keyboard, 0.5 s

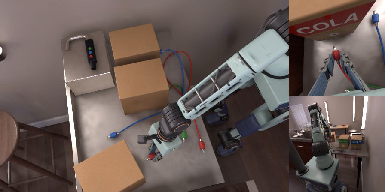R -1 922 194, -23 96 -16, -50 3 86, 19. Base. Camera 1853, -4 90 43, 100 4 0

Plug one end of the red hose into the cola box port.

> a9 f6 s4 e1 x19
